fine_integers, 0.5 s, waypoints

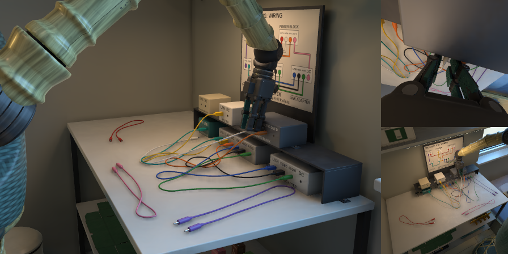R 801 -289 145, -22 8 -97, -36 -93 1, 21. Camera -192 -1020 464, 68 68 -26, 71 -71 -1
80083,-28886,14546,-30300,5668,3610,2080

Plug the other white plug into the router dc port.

81487,-21818,16546,-30202,5718,3579,5926
